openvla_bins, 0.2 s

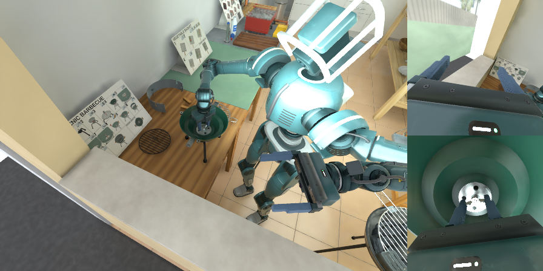R 0 -50 1025, 0 61 79, 83 -44 35, 41. L 153 102 443, -100 6 4, -3 -79 61, 110. Base. Camera 941, 0 -62 -78

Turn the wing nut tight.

128 128 128 126 175 187 71 128 128 128 128 128 128 255 128 128 128
